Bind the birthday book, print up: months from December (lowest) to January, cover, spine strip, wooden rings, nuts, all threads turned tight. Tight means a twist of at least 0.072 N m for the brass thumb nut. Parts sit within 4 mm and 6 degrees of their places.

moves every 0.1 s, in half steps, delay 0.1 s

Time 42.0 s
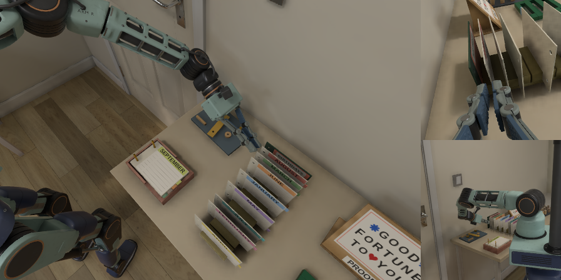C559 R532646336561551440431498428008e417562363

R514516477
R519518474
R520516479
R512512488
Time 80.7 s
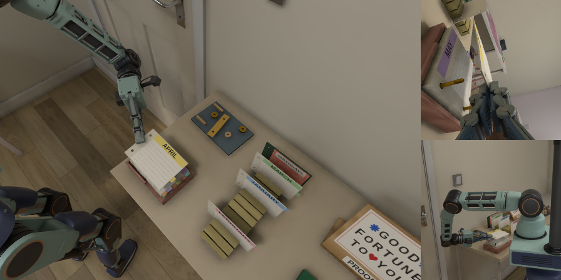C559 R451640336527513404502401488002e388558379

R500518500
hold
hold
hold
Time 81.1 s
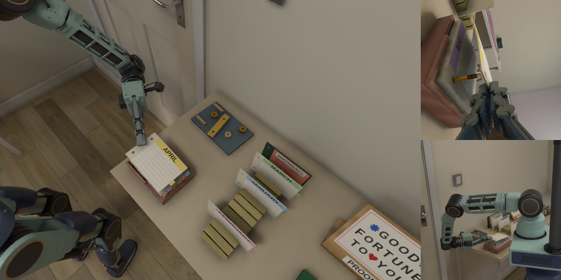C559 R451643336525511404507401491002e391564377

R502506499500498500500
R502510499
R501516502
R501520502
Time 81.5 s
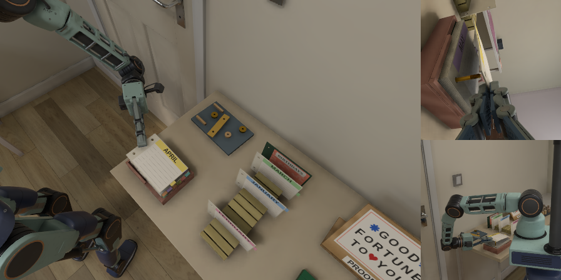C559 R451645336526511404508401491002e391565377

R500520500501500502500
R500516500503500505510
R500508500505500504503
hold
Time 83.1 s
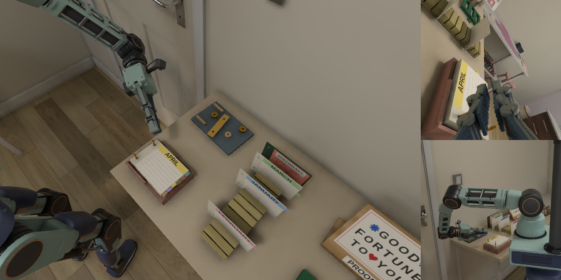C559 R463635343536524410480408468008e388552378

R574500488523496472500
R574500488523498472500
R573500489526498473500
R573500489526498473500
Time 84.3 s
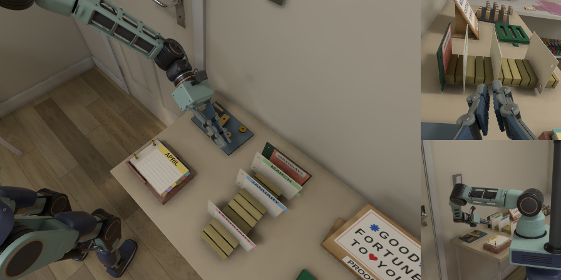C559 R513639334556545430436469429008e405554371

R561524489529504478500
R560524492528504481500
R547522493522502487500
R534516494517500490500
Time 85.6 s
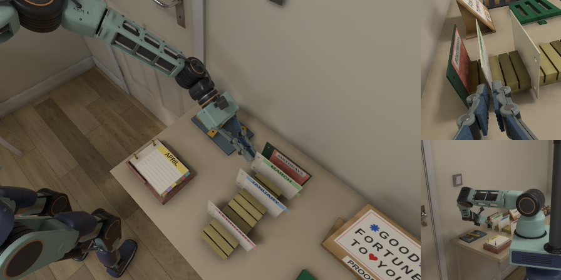C559 R530648329561551440431498428008e415560365

R512512488
hold
hold
R498500501498500501492
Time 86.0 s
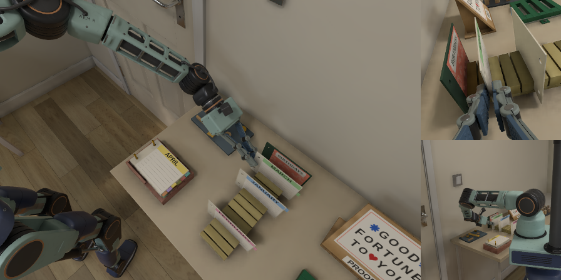C559 R532650327561551440431498428008e418563362

hold
R500500500
hold
hold
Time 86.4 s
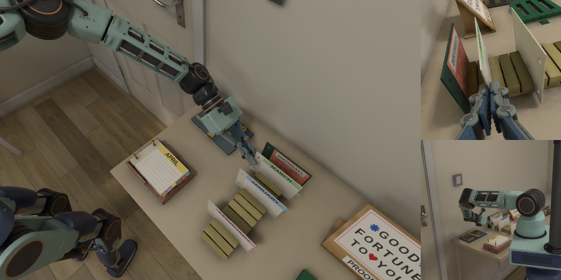C559 R532650327561551439431497428002e418563362

hold
R498496501
R496476505
R487456513
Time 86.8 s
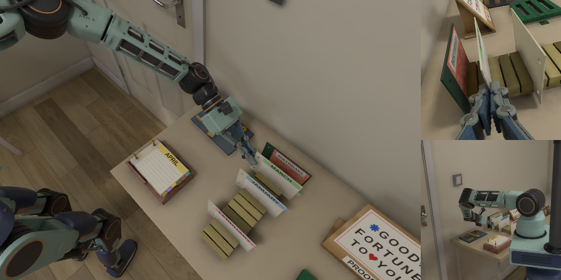C559 R532649327561551439431497428002e418563362

R463452536
R439458558497502502500
R426464571494502501500
R423468570494500501500
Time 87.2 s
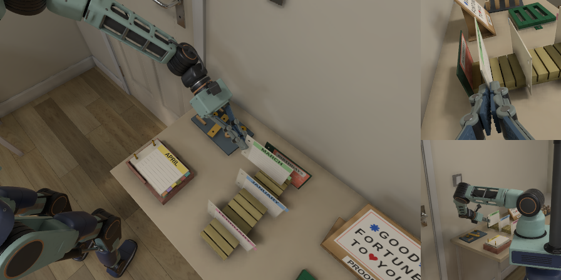C559 R522639336561551439431496428002e410553368

R423472570495500503500e435478532
R422472568491500505500
R426482547483500510500
R431492521475498517500
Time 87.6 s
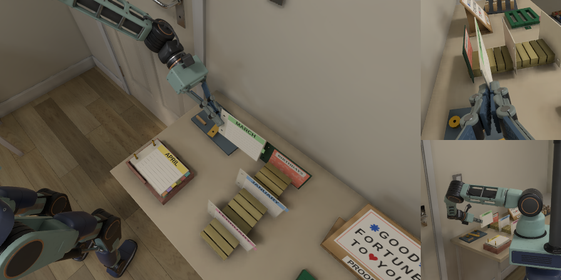C559 R505633351560549437432490427002e396547375

R441500499470496520500
R447504485469496521500
R451508481470498523500
R452506482470498523500
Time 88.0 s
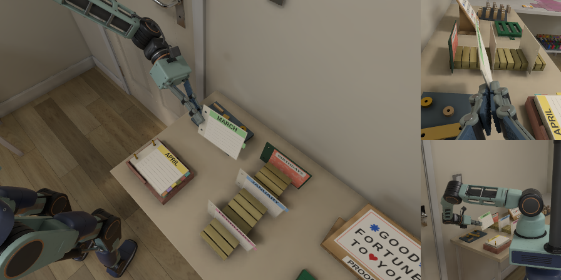C559 R492633351556543429438464430002e389547377

R450506483471498525500
R450506483471500525500
R452506482472500527500
R452506482472500527500
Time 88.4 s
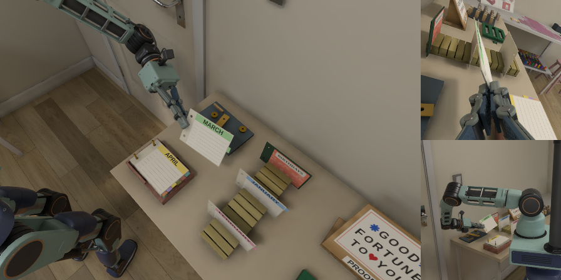C559 R481634347549535421448438441002e388548378

R451504481472502527500
R450506483474502527500
R450506483475502529500
R452506482474504527500e497518502
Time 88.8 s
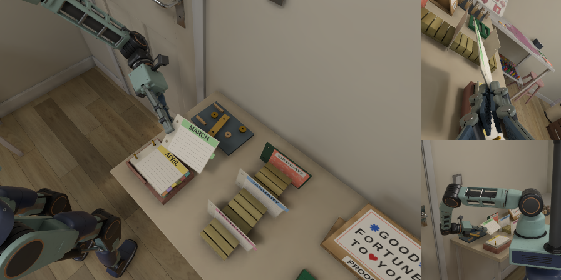C559 R470635343543528414464418455002e387550379

R452506482474504527500
R450506483475504529500
R450506483476506531500
R456508485478506530500
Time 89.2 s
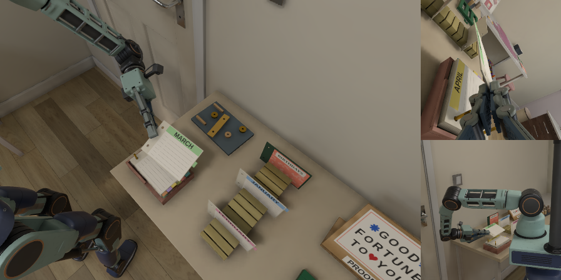C559 R459636339535520409482405473002e386553379

R464516487480506529500
R469522488482508528500
R484528493485506521500
R495530499489504516500
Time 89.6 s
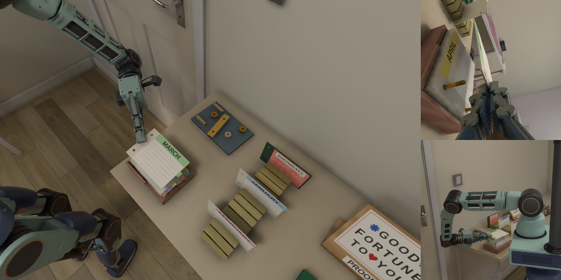C559 R451640336527512405502401488002e389558378

R499518498
R500506500499500503500
R500500500
hold
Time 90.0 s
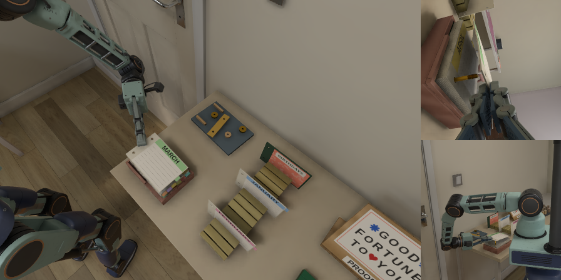C559 R451644336526510404508401492002e391564377

hold
R500504500
R500508500499502498500
R500516500
R502520499500500500500
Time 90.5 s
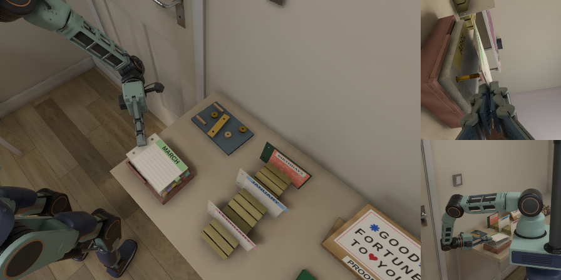C559 R451645336525510404507401492002e392566377

R500518500502500503500
R501512502505500504510
R500506500505500504503
R499502503
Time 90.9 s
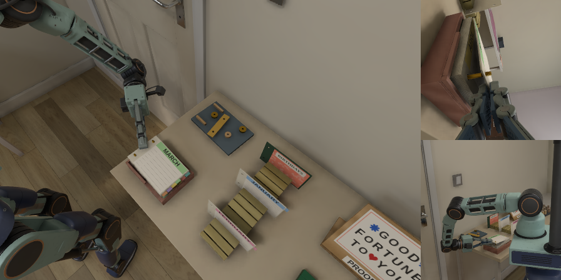C559 R451648336525511404509401490002e393567376

R495496522
R490490541501500497500
R488466542505498490500
R493442527512496481500e461434517
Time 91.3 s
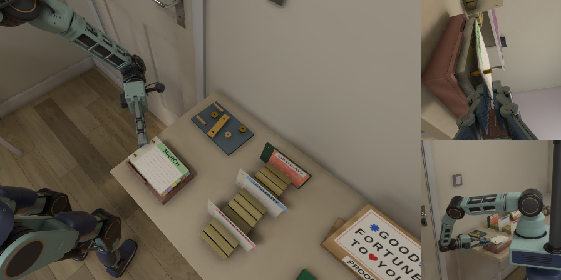C559 R450647341525513404509401489008e392567376

R507442503518494475500
R521460480518494472500
R535478465519496470500
R541490459522496470500
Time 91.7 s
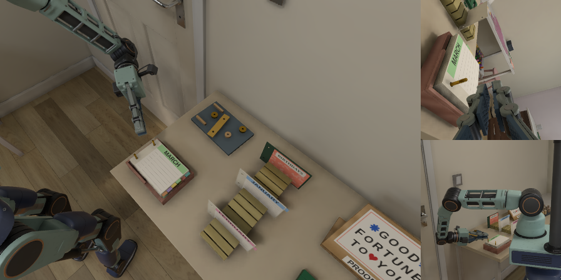C559 R452636342531519407492403478008e385553379

R541498456522498470500
R542500454523498472500
R542500454523496472500
R541498456523498472500
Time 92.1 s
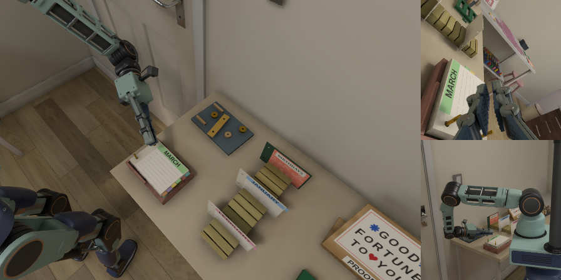C559 R461635333538526411472412462008e384546379

R541498456524498474500
R543500455524498474500e489496502
R541502456524500474500
R541502456525500476500
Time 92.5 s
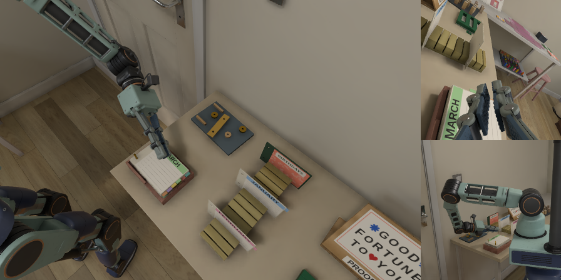C559 R470635323545533417455428447008e383544379

R542506454528500476500
R541508456528502476500
R539512460528502476500
R539516460528502476500
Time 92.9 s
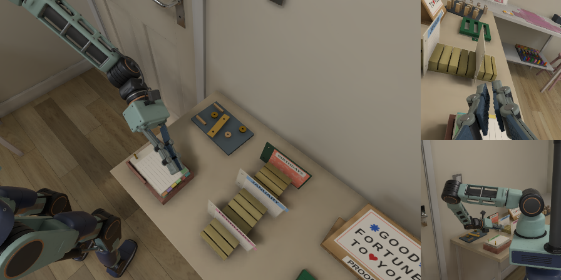C559 R479636313551540424443449435008e384545379

R536520459528502476500
R537524461529504478500
R536526462530504480500
R532526464528504481500
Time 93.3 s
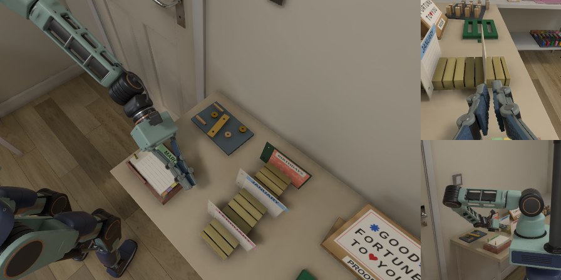C559 R488641304557546432434475429008e387552379

R526520473521502485500
R519514481514502489500
R510508489509500495500
hold
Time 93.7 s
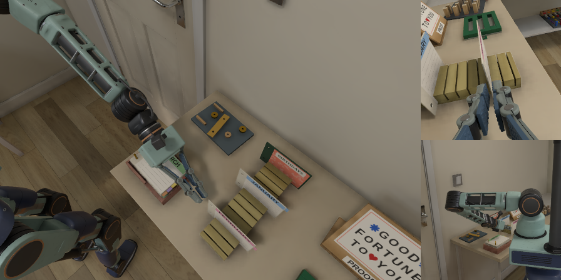C559 R494645298561550438431495428008e390559378

R500500500500500500500
hold
R502502499
R509508492
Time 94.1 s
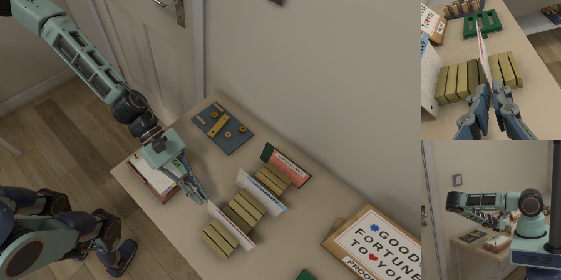C559 R494646297561551439431497428008e391559378

R521514485
R525518480
R521516480502500499500
R512510488
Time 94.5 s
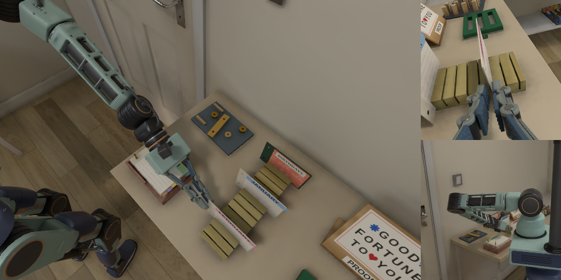C559 R498649294561551439431497428008e395562376

hold
hold
R498498501500500500492
hold
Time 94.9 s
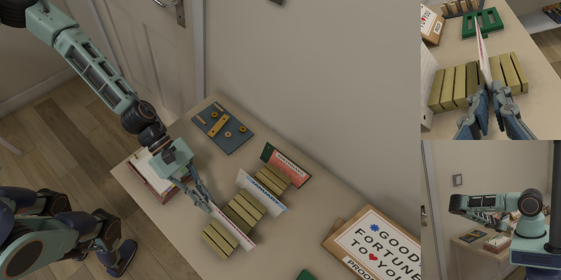C559 R500650293561551439431498428008e396564375

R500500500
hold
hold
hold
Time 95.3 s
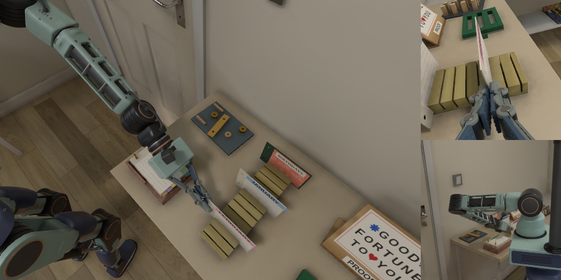C559 R499650293561551439431498428002e396564375

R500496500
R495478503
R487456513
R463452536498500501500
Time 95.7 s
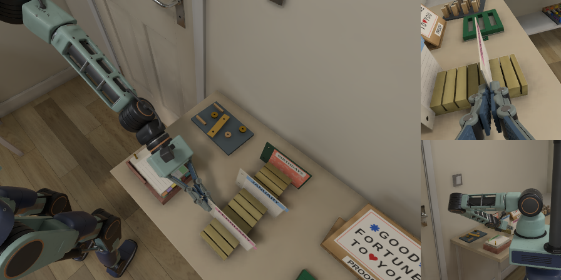C559 R498645294561551440431498428002e394559376

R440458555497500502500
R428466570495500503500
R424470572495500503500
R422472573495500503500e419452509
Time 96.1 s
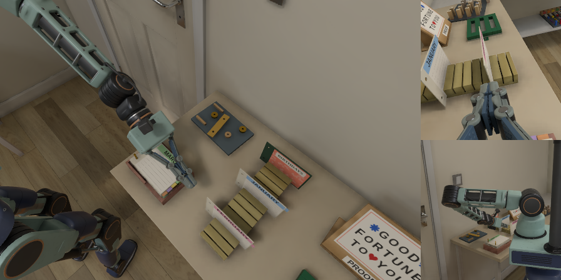C559 R486637306561550439432495427000e383550380

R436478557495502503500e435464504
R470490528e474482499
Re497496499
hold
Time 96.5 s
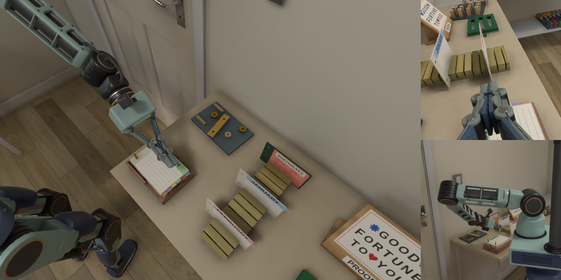C559 R475633316560550437431492428000e369542381

hold
R513504487500500500510
R528508473502500499509
R543516460503500498500
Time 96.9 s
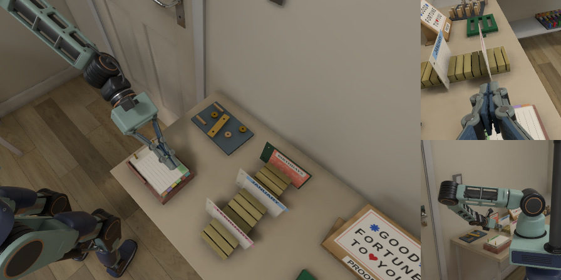C559 R477634314560550437431492428004e370543381

R552526455503500498500
R554536451503500498500
R549540454
R536536467
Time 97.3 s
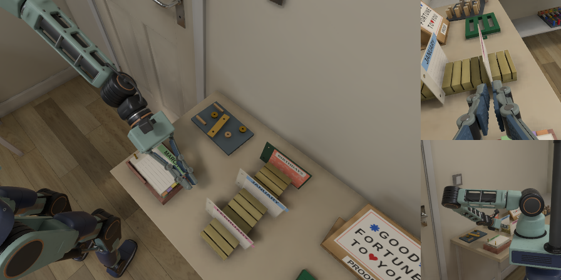C559 R488640304560550438431495428008e382551380

R524528478502498499500
R511514491
hold
hold
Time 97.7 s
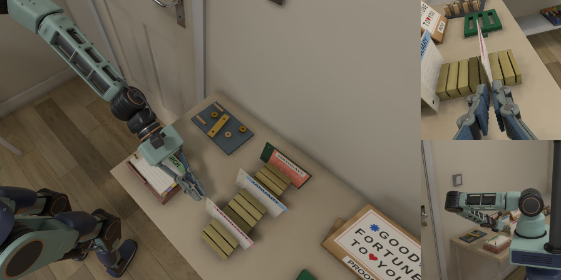C559 R493645300561550439431495428008e389558378

hold
R510510489
R521518480503502501500
R525520476
R521516480
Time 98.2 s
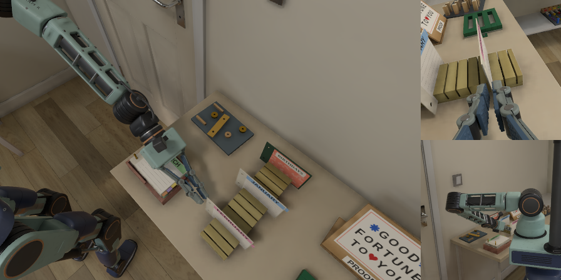C559 R495647297560551439431496428008e392560377

R511510487
hold
hold
R500498500500500500492
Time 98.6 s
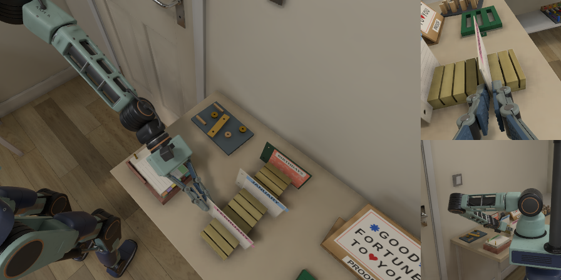C559 R498650294560551439430496428008e395563376

hold
hold
hold
hold
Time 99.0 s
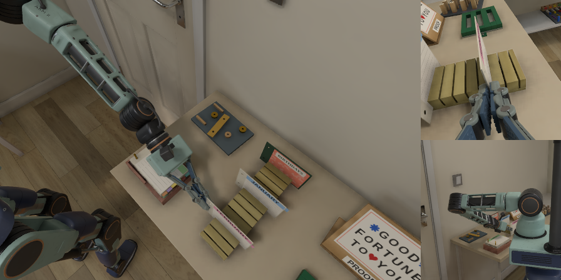C559 R498650294560551439430496428002e395562376

hold
R498496501
R496478505
R487458513
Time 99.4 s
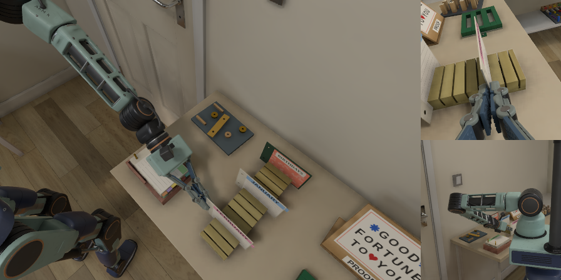C559 R498649295560551439430496428001e395562376

R464452533498500501500
R441456557497500502500
R428464570494500501500
R426470571495500503500
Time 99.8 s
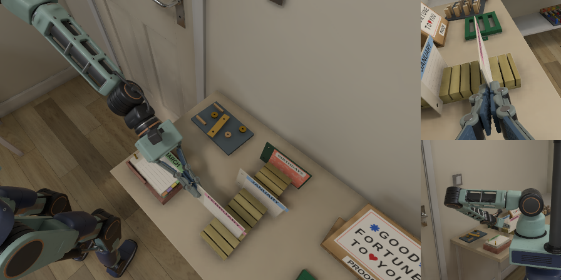C559 R490640302560551439431495428001e386551379

R424472572495500503500
R427474568493500504500e427456502
R436482560485498509500e448470499
R451492543475498517500e477480497
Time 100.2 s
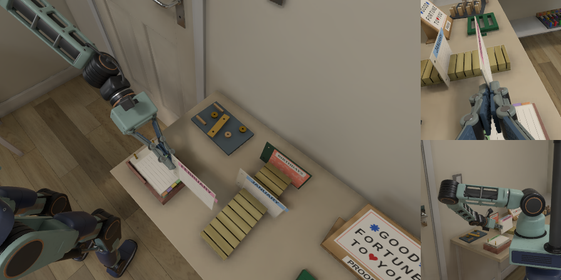C559 R474633318560550438432491427001e368541381

R469500530470496520500
R479504520469496521500
R485506514470498523500
R485508514471498525500
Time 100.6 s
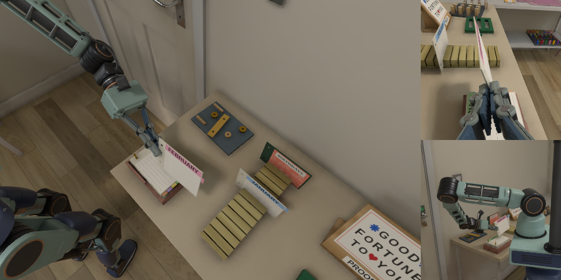C559 R466632325555544429437467430001e366539381

R485506514471498525500
R482506513471498525500
R484506512472498524500
R485506514473500525500
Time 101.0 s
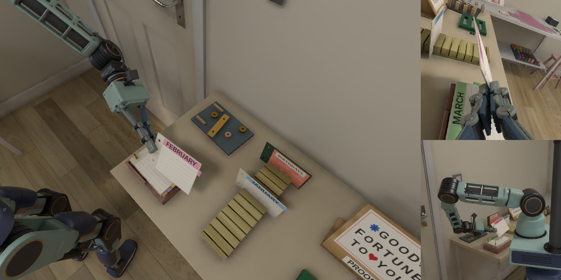C559 R462634328549537421447440440001e372540381

R483506515474500527500
R484506512474500527500
R484506512474502527500
R485506514474502527500
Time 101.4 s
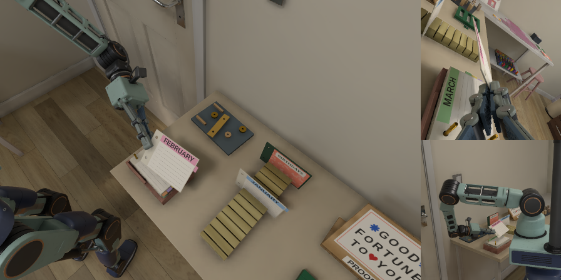C559 R458635331543529414462420454001e377544380

R483506515475502529500
R482506513477504528500
R484506512477506528500e521532496
R487508513477506528500e521540496
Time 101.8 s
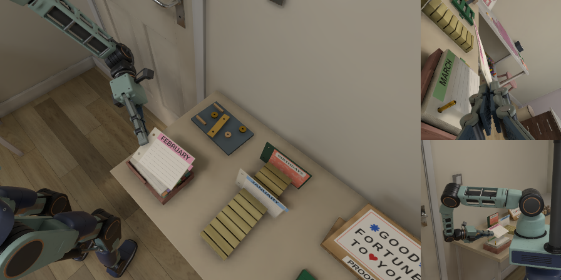C559 R454636334535521409480407471001e383549380

R487516510478506530500
R488522507482504528500
R495528503486504520500
R498528501490504515500
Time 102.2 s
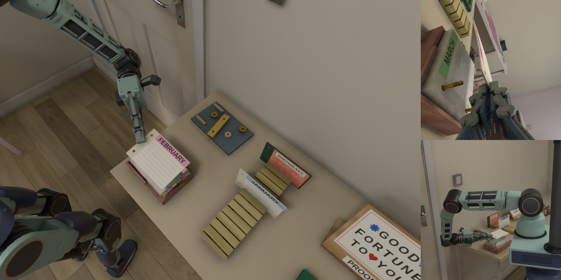C559 R452640336528513405500401487001e388558378

R500518500494502509500
hold
R500500500
hold
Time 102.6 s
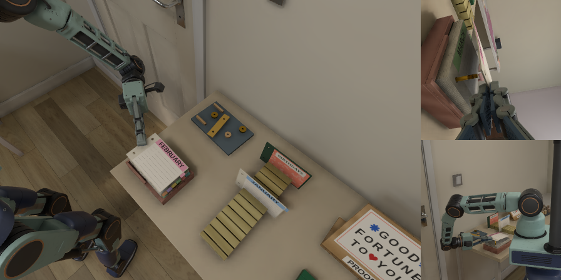C559 R451644336525509404507401492001e391564377

hold
R498504501
R498510501501502502500
R498520501504502502500
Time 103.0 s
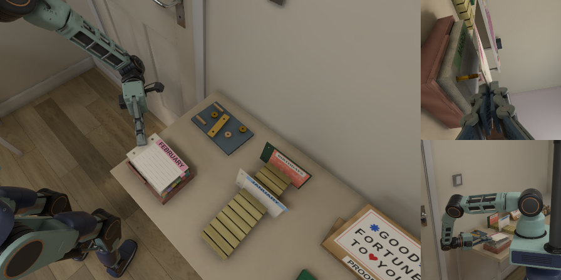C559 R451644336525510404507401492001e391564377

R500524500505502504510
R500516500503500505503
R499506503
R495498522
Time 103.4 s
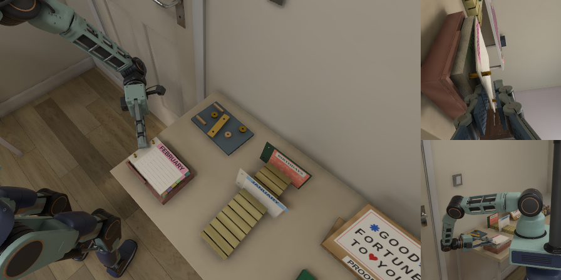C559 R451648337524513404510401489012e393566376

R490490541501500497500
R490464541507498489500
R496442528512496481500
R512444509517496474500
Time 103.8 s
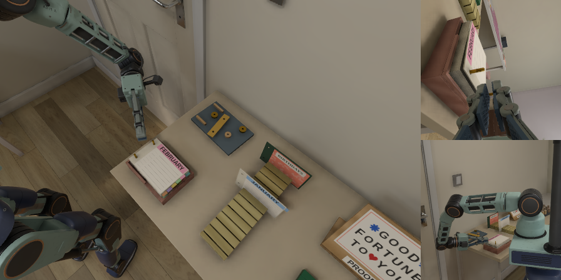C559 R449643344526515405505401486008e391564377

R533462492520496471500
R550480482520496471500e488466503
R558492476519496470500e493480500
R562498474522496470500
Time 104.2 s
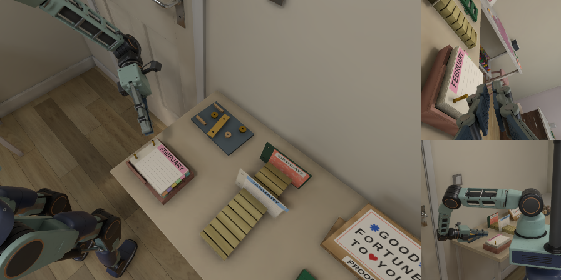C559 R457635342533522408484405471008e386552379

R562500474523496472500
R562500474523498472500
R563500476523498472500
R563500476523498472500
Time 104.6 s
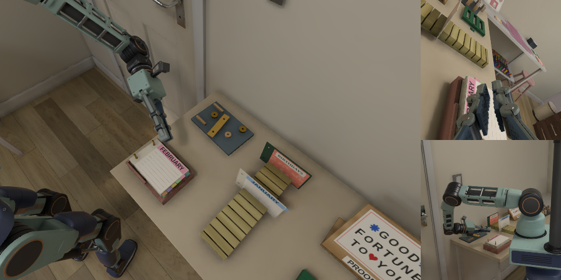C559 R471635336540530413465417456008e388548378

R563498476526498473500
R560500475527498475500
R560502475527500475500
R560506475527500475500e512508497
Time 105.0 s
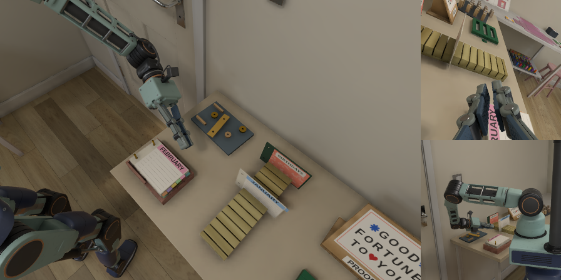C559 R485635331547537420450436441008e391546377

R561510477527500475500
R557512477528502476500
R557516477528502476500
R557520477529502478500
